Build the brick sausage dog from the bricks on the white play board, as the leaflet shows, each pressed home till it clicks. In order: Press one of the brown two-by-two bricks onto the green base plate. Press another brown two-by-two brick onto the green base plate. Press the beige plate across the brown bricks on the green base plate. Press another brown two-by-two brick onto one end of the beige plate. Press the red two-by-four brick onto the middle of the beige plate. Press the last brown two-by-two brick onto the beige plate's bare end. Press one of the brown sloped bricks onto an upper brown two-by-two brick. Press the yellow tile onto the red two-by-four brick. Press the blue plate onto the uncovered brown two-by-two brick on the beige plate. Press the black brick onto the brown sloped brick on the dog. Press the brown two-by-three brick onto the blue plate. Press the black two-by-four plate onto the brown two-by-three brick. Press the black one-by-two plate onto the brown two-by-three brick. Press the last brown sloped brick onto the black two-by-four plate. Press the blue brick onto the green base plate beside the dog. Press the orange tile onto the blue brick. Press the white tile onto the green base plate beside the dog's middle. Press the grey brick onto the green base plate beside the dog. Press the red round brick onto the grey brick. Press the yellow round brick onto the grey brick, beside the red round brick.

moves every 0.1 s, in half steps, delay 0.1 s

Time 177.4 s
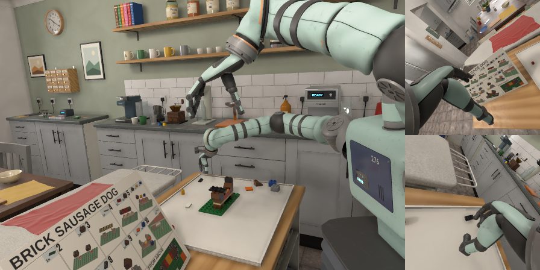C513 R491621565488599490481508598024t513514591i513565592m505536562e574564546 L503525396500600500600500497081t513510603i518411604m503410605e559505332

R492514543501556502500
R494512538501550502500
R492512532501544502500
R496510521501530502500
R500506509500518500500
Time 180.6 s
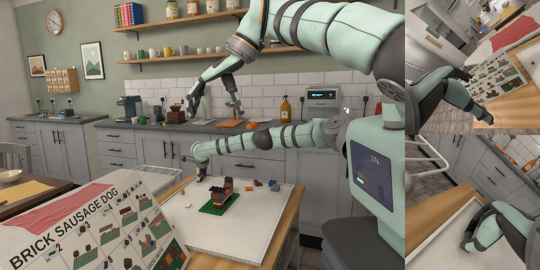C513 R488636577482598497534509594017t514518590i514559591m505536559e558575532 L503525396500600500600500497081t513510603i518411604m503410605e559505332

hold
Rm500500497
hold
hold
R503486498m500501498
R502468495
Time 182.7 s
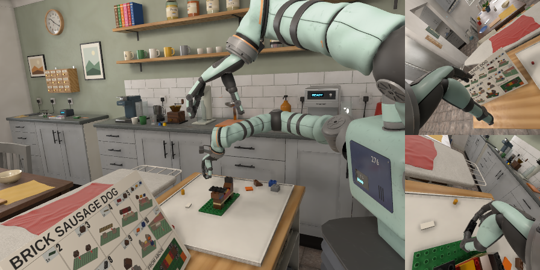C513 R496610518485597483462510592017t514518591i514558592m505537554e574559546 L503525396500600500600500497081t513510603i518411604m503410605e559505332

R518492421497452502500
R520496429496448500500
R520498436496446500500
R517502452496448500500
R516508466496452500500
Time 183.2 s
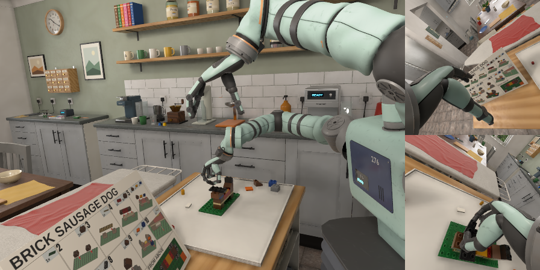C513 R501609499494597476424512564017t514518591i514558592m505537554e576561547 L503525396500600500600500497081t513510603i518411604m503410605e559505332

R514512483497466499500
R509510495497482499500
R503506498498492501500t500503499i501496499
Rt499502499i500497499m500500501
Rm500500502
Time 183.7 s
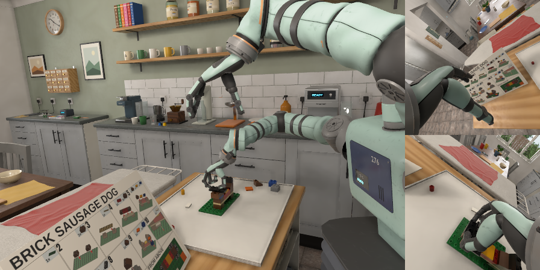C513 R503612496500596473412513546017t514518591i515558592m505537554e579562548 L503525396500600500600500497081t513510603i518411604m503410605e559505332

hold
Rt500503499
R501500502
R500506504499502498500
R502508503
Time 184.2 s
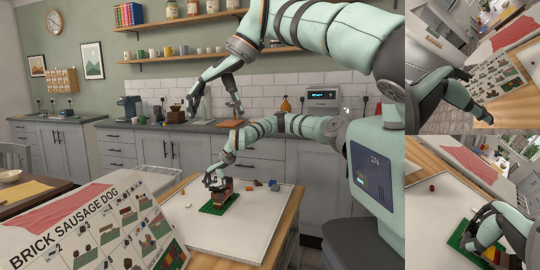C513 R503612496500596473412513546017t514519591i514558592m505537556e579562548 L503525396500600500600500497081t513510603i518411604m503410605e559505332

R504510503
R504508503
R503504501
R503500501
R503498501
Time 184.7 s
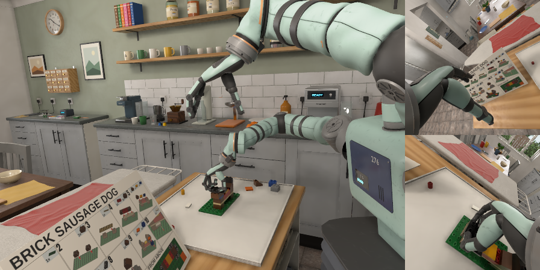C513 R503615498501596473413514546017t514519591i514558592m505537556e579563548 L503525396500600500600500497081t513510603i518411604m503410605e559505332

hold
R499498498
R500498496
R502498495
R504498495
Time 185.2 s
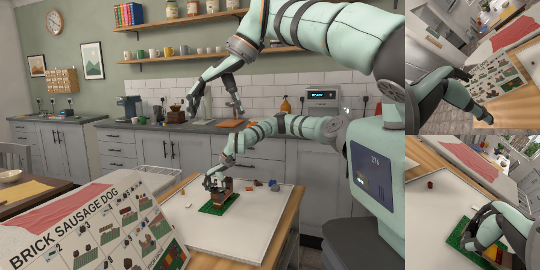C513 R503616497501596473413514547017t514519591i514558592m505537556e579563548 L503525396500600500600500497081t513510603i518411604m503410605e559505332

R505498497
R504498500
R501498502
R500502500
R502504499t500502499m500499501
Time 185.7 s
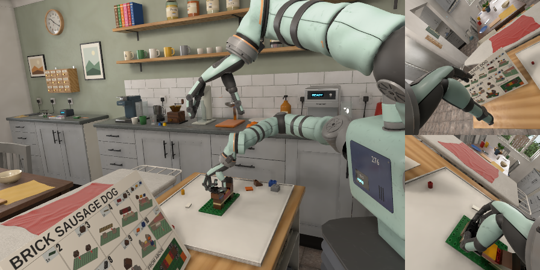C513 R503616498500596473413514546017t514518591i514558592m505537556e579563548 L503525396500600500600500497081t513510603i518411604m503410605e559505332

hold
R502500499502500499500t500503498i500496499
Rm500500499
hold
R502498499t500503499
R502496499t500501500i500499500
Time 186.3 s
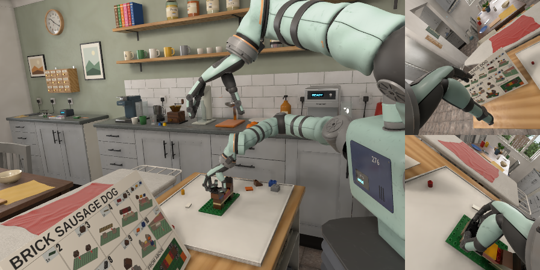C513 R503616498501596474413514547016t514519591i514557591m505537556e579564548 L503525396500600500600500497081t513510603i518411604m503410605e559505332

R501494497t500499500i500501500m500500501
Rt500498500
R503496498t500497500i500502500
R503492498t500497500i500503500
R503486498
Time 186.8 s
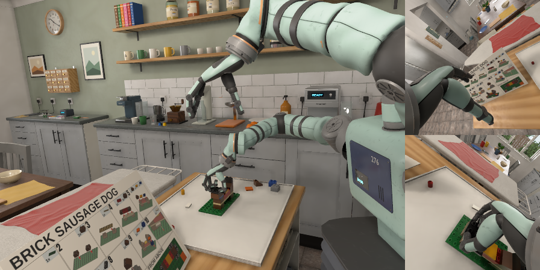C513 R503616497501596473413514547020t514516591i514560591m505537557e579563548 L503525396500600500600500497081t513510603i518411604m503410605e559505332

R502480499i500503500m500500501
R502478499t500504499i500497500m500500505
R503482498502500499500t500506499i500495500m500500505
R503488496507500501500m500500504
R503494496512498500500t500504500i500496501
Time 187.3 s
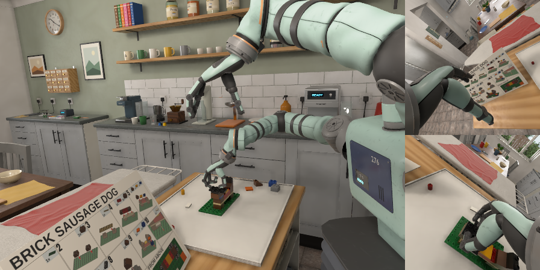C513 R503612497501597476413513547015t514520591i514557591m505537562e579561548 L503525396500600500600500497081t513510603i518411604m503410605e559505332

R503498498516498500500i500496501
R504498500522498502500t500502500i500495500
R504498500526498502500t501502500i501494500
R505500497523500501500t501503500i501494500
R503500498519500501500t501504500i501495500
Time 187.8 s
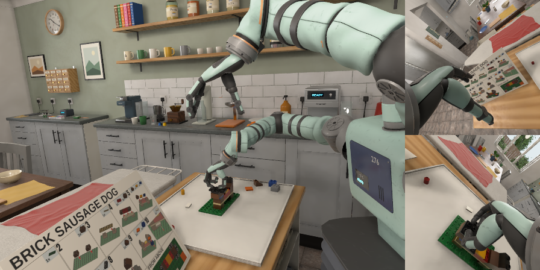C513 R504612498500600495412503547008t515523591i515550592m505536562e574562546 L503525396500600500600500497081t513510603i518411604m503410605e559505332

R503502498512500500500t500504500i501494500
R502504499t500504500i501495500
R502508499t500503500i501495500
R502508499t500503499i500496499
R503510498t500504500
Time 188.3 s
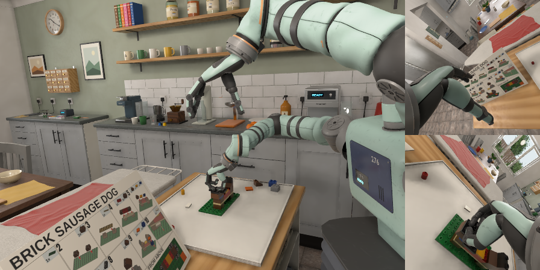C513 R504614498500600500412500547000t515529590i517543591m505536562e572564545 L503525396500600500600500497081t513510603i518411604m503410605e559505332

R503510498t500504500
R502508499t500504501
hold
Rt500503501
Rt500503501
Rt500503501
R502500499t500503501
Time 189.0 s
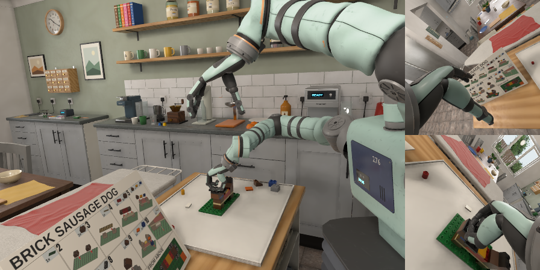C513 R504615498500600500412500547000t514533590i516542591m505536562e572564545 L503525396500600500600500497081t513510603i518411604m503410605e559505332

R502494499t500498501i499505501
R502484499t500494500i499508500
R503472498i499507500
R503452498
R503442498
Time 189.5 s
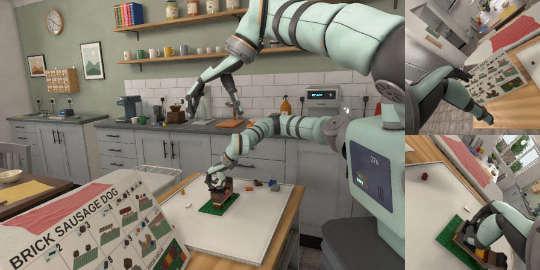C513 R504611498500600500412500547002t514529590i515550592m505537562e573561545 L503525396500600500600500497081t513510603i518411604m503410605e559505332

R503456498
R502478499
Rt500501500
R502496499
hold
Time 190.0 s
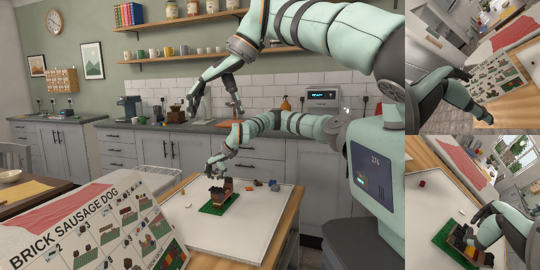C513 R504603498500600500412500547003t514528590i515550592m505537562e573558545 L503525396500600500600500497081t513510603i518411604m503410605e559505332

hold
hold
Re496520497
Re496546497
R501498497e494560494
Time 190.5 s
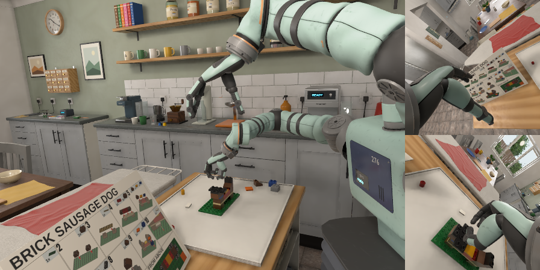C513 R504603498500600500412500547002t514529590i515550592m505537562e573563545 L503525396500600500600500497081t513510603i518411604m503410605e559505332

Re492564490
Re492568486
Re496554489
R502496499
hold
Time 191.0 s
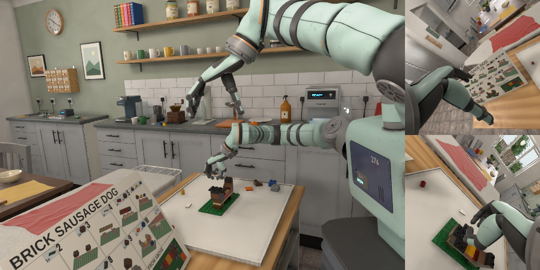C513 R504603498500600500412501547002t514529590i515550592m505537562e572576543 L503525396500600500600500497081t513510603i518411604m503410605e559505332

hold
hold
R506498503500494500500
R513500511500488500500
R522504522500476500500
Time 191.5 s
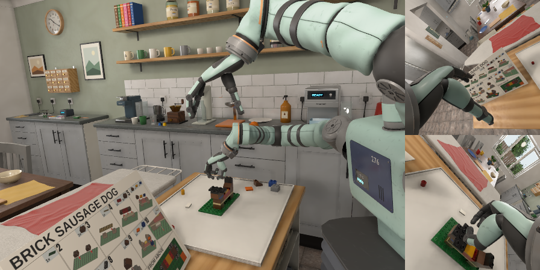C513 R505604499500600500410500543002t514529590i515550592m505537562e574576544 L503525396500600500600500497081t513510603i518411604m503410605e559505332

R531506531500464500500
R538506540500454500500e585504533
R541508546500448500500e593502531
R542510547500446500500e592498525
R541510546500446500500e585500517
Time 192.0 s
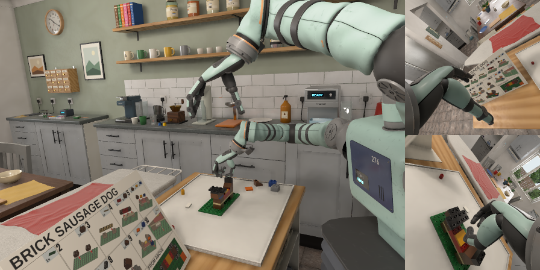C513 R515607510500600500400500501002t514529590i515550592m505537562e597576553 L503525396500600500600500497081t513510603i518411604m503410605e559505332

R541510546500446500500e573512508
R542510547502446499500e560524501
R542510547502446499500e548530496
R543510545500446500500e536528494
R543512545501446497500e525520495
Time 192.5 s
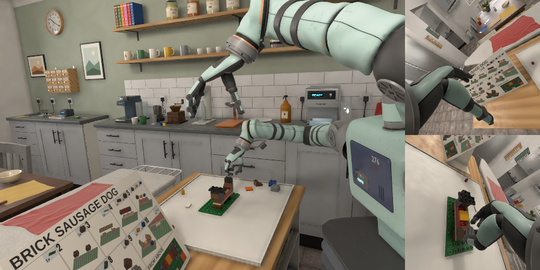C513 R526610524499600500412499452002t514529590i515550592m505537562e614582553 L503525396500600500600500497081t513510603i518411604m503410605e559505332

R541512546501446497500e516516496
R543510545500446500500e507512496
R543510545502444499500e502504499
R543512545502444499500
R543512545501446497500
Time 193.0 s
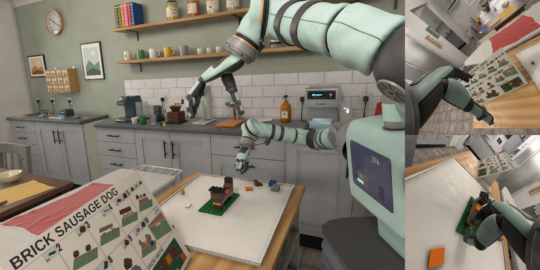C513 R537613537499600499447499415002t514529590i515550592m505537562e618584552 L503525396500600500600500497081t513510603i518411604m503410605e559505332

R543512545501446497500
R542512543501444497500
R542514543503444498500
R540514544503446498500
R538514540501450497500
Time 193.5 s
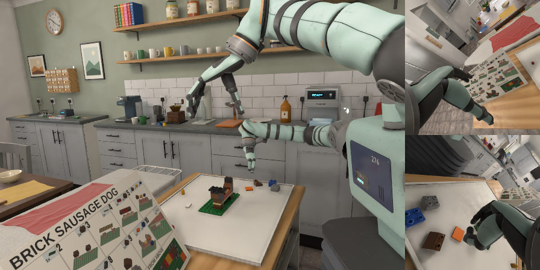C513 R548618550499600499495499400002t514529590i515550592m505537562e615579554 L503525396500600500600500497081t513510603i518411604m503410605e559505332

R533512534501456497500
R524510523503470498500
R516508512503482498500
R509502504
R504498500
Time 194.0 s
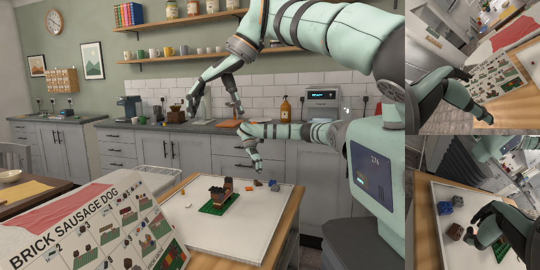C513 R553621556500600499519499402002t514529590i515550592m505537562e613577554 L503525396500600500600500497081t513510603i518411604m503410605e559505332

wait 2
Rt500499501i500501502m500500501
Rt501493507i499509509m499501510
Rt500482513i500523513m499511528
Rt501468512i503533510m499536539
Rt499470507i504526504m500549532
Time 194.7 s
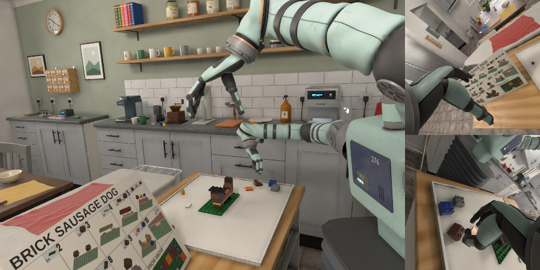C513 R553621556500600500519500402023t515518600i514566604m504540581e613577554 L503525396500600500600500497081t513510603i518411604m503410605e559505332

Rt499477501i504514500m501538516
Rt498489499i503507499m501522502
Rm501510499
hold
hold
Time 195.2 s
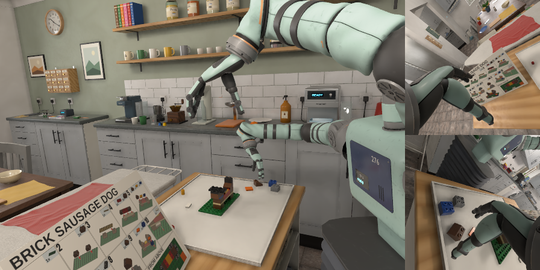C513 R553621556500600500519500402081t513490603i519588605m505587605e613577554 L503525396500600500600500497081t513510603i518411604m503410605e559505332

R501498497t500505501i501494500m500492500
R503500496t500511501i501489500m500487500
R503500498500498500500t500514501i500488500m500487500
R503500498t500512500i500489500m500488500
R503506496t500510500i500494500m500495500
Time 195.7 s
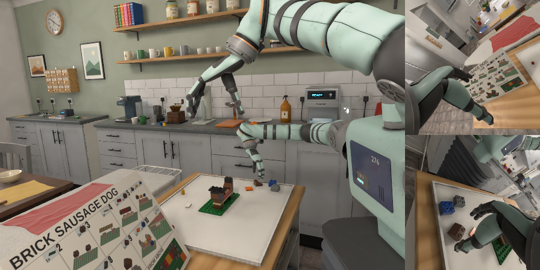C513 R553622556500600500520500402059t513503605i520575605m505575605e613577554 L503525396500600500600500497081t513510603i518411604m503410605e559505332

R503516496t500504500i500495500m500495500
R501522497t500503500i500499500m500499500
R501524497t500506500i500496500m500496500
R503522498t500504500i500495500m500496500
R503518498t500504500i500495500m500495500
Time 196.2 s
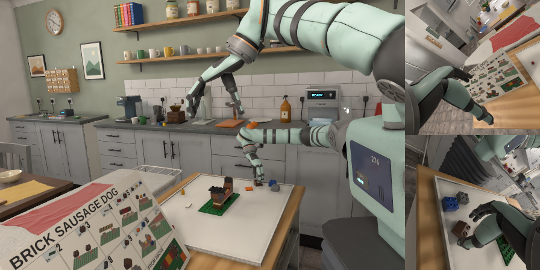C513 R553628556500600499520499402045t513511605i520568605m505569605e613582553 L503525396500600500600500497081t513510603i518411604m503410605e559505332

R502512499t500504500i500495500m500495500
R501506497i500495500m500495500
R503502496t500504500i500495500m500495500
Rt500504500i500495500m500495500
Rt500504500i500495500m500495500
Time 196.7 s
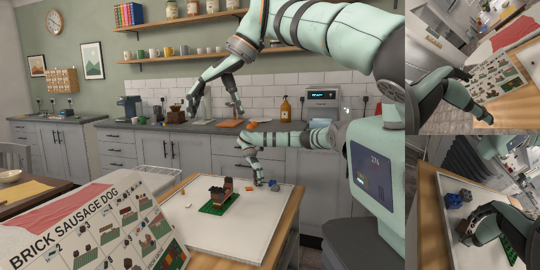C513 R553631556500600500520500402033t513516605i520561605m505561605e612584552 L503525396500600500600500497081t513510603i518411604m503410605e559505332

R502496499t500505500i500495500m500495500
Rt499500500i500499500m500495500
Rt500504499i500498499m500499499
Rt501511498i499496499m500497499
Rt501518496i499493499m500495498
Rt501518496i499492499m500493498
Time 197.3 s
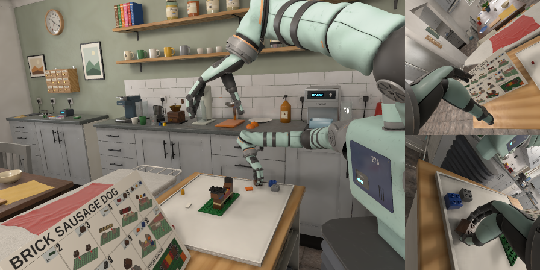C513 R553631556500600500520500402028t513518605i520558605m505559605e612584552 L503525396500600500600500497081t513510603i518411604m503410605e559505332

R501486497i499490498m500491497
R499472494
R495456482500508500500
R486446467500516500500
R475448452500526500500e504490503
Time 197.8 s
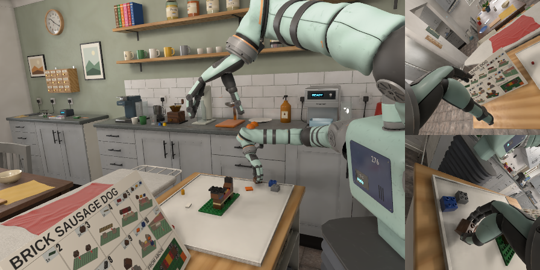C513 R552624553500600500516500401027t513519605i520558606m506558605e613579554 L503525396500600500600500497081t513510603i518411604m503410605e559505332

R467452441500534500500e502502499
R464460435498538501500
R463466434498540501500
R461472435498544501500
R461474437499546503500
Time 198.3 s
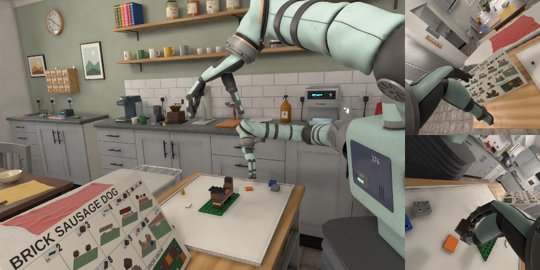C513 R542614537501600500482501402027t513519605i520558606m506558605e614580554 L503525396500600500600500497081t513510603i518411604m503410605e559505332

R461476437499546503500t502517495
R461478439498548501500
R462480443498550501500
R461482446499550503500e484500500
R462484448499552503500e482496501
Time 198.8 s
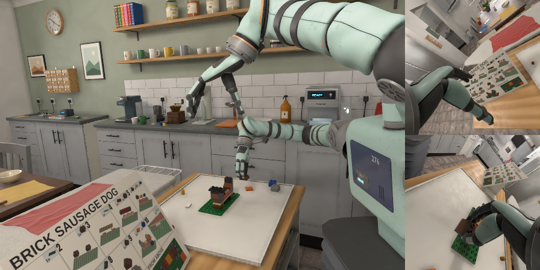C513 R531609521501600500441501419027t513519604i520558606m506558605e611579554 L503525396500600500600500497081t513510603i518411604m503410605e559505332

R461484451499554503500
R463486454499554503500
R462486457499554503500
R462488461499556503500e459476500
R464490465499558503500e449486494
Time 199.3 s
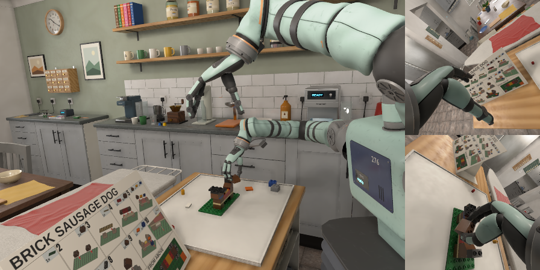C513 R520606509501600500409501458027t513519604i520558606m506558605e603571554 L503525396500600500600500497081t513510603i518411604m503410605e559505332

R466490471499560503500e442494491
R467492477501562502500e435504486
R468494484501562502500e429510480
R469494490501560502500e433512478
R475498496501556502500
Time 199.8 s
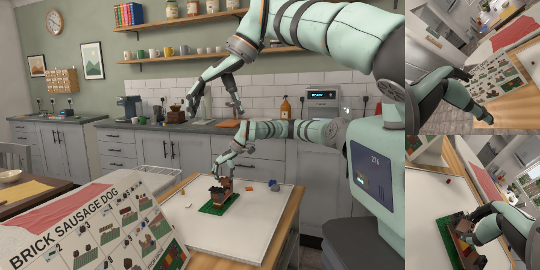C513 R511605503501600500401501514027t513519604i520558606m506558605e586572550 L503525396500600500600500497081t513510603i518411604m503410605e559505332

R482500501501548502500
R489502504501534502500
R496502505501520502500
hold
R502498499500502500500
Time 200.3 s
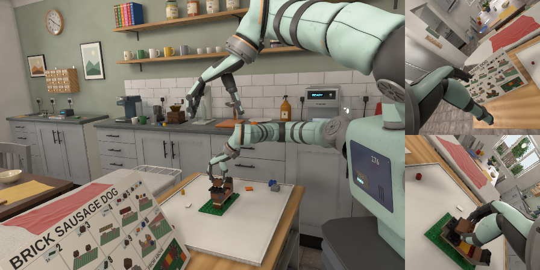C513 R506606504500600500411500546027t513519604i520558606m506558605e579572547 L503525396500600500600500497081t513510603i518411604m503410605e559505332

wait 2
R502496499
hold
Rt503517496
R503496501
hold
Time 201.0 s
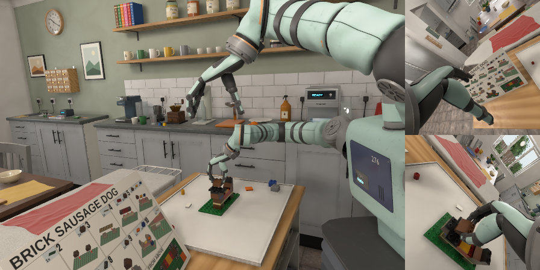C513 R506606504500600500411500546027t514519604i520558606m506558605e579572547 L503525396500600500600500497081t513510603i518411604m503410605e559505332

R502498499
hold
hold
R501500497499500503500t501524493i499487496m499489496
R501504497498498505500t502527491i498486495m499488495
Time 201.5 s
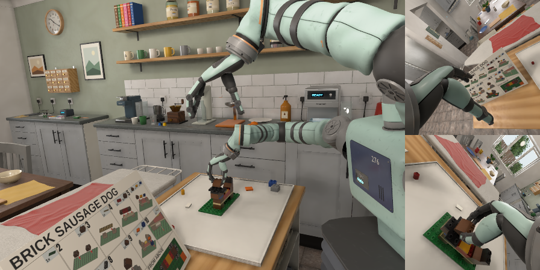C513 R506606504499600500411499546026t514519604i520558606m505558605e579573547 L503525396500600500600500497081t513510603i518411604m503410605e559505332

R503508496t502528491i498485495m499487495
R503508498
R502506499
R502504499t502528490
R503502498
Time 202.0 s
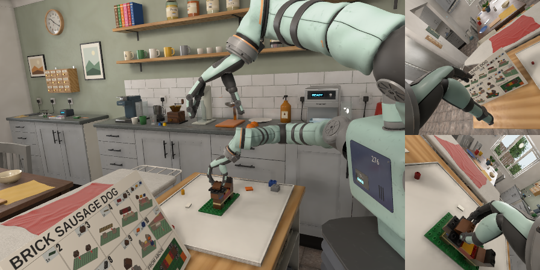C513 R506609504498600499411498546026t514519605i520557605m505557605e580575547 L503525396500600500600500497081t513510603i518411604m503410605e559505332

R505500497
R504500500
R501498502
R500498500
R499500498
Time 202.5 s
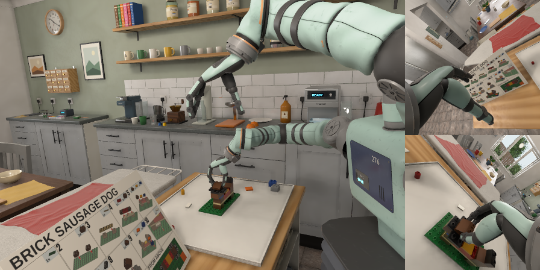C513 R506609504498600499411498545026t514519605i520557605m505557605e580575547 L503525396500600500600500497081t513510603i518411604m503410605e559505332

hold
R500498496
R503500496
R504500500
R503506501
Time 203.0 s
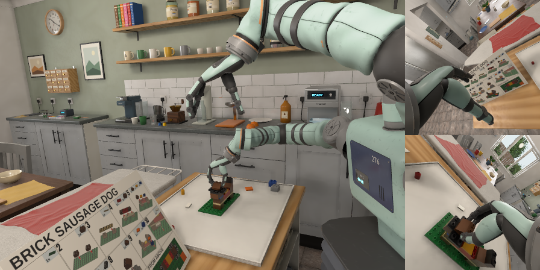C513 R506609504498600499411498546026t514519605i520557605m505557605e580575547 L503525396500600500600500497081t513510603i518411604m503410605e559505332

R503512501
R504518500
R502520499t501527490
R502518499
hold
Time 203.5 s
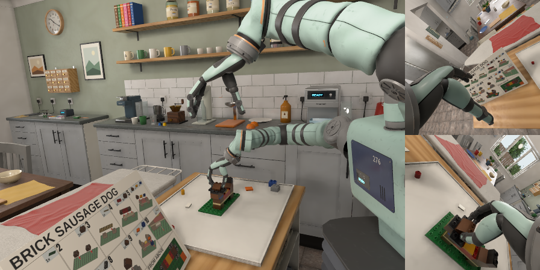C513 R506611504497600499411497546026t514520604i520558605m505557605e580576547 L504525395500600500600500497081t513510603i518411604m503410605e559505332

hold
R502506499500500500500t501515496i499493498m500493498
R502496499t500501500i500501500m500500501
R502496499t500499500m500501500
R503496498t500499500i500502500m500502500
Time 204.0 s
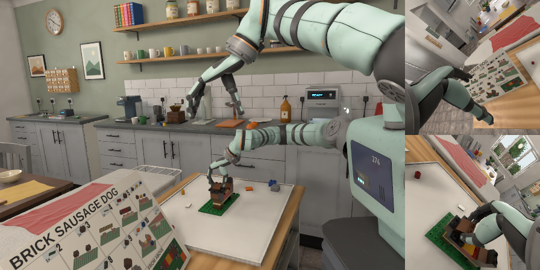C513 R506610504497600499411498546029t513517604i520559605m505558605e580575547 L503525396500600500600500497081t513510603i518411604m503410605e559505332

R503486498t500499500i500502500m500502500
R503474498t500498500i500503500m500503500
R503458498t500494500i500506500m500506500
R502448499t500496500i500505500
R502464499
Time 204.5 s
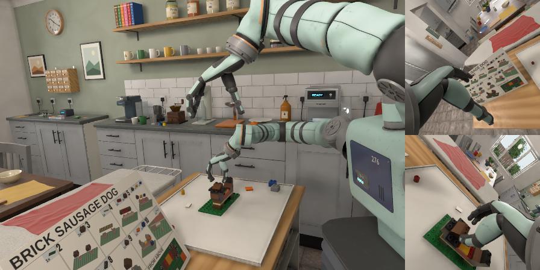C513 R506604504497600500411497546037t513514604i520564605m505563605e580572548 L503525396500600500600500497081t513510603i518411604m503410605e559505332

R502484499t499500500
hold
hold
hold
B500499497
B500496490
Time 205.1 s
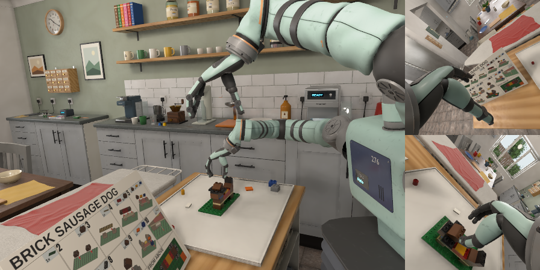C513 R506601504497600499411498546041t513513604i520566605m505566605e580570548 L503525396500600500600500497081t513510603i518411604m503410605e559505332

B501491479
B501486468
R501500506 B501481457
B501477448
B501474440
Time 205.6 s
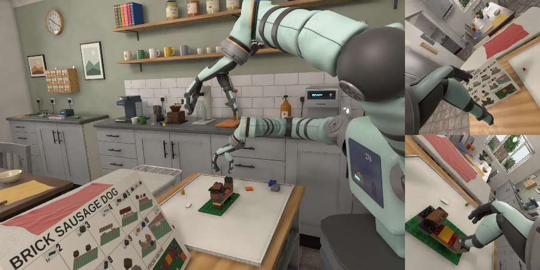C513 R516601524497600500417498556041t513513604i520566605m505566605e597570561 L501525417500600500599500486081t513510603i518411604m503410605e548505351

B500472433
B500469428
B501467425
B501467423
B500467422
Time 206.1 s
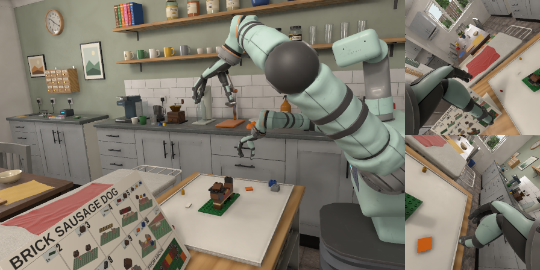C513 R550601566497600501435498576041t513513604i520566605m505566605e639570581 L507525467500600500592500460081t513510603i518411604m503410605e534505391

B500467423
B500469427
B501471432
B501474439
B500477447
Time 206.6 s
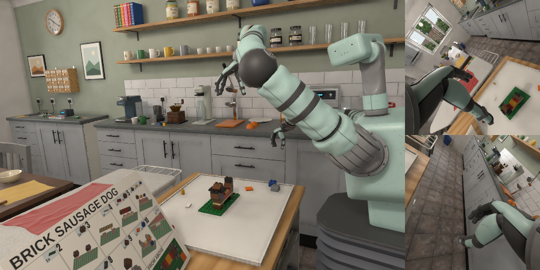C513 R595601598497600501458498591041t513513604i520566605m505566605e683570588 L526525515500600500577500436081t513510603i518411604m503410605e531505433

B500481455
B501485465
B501489476
B500494487
hold
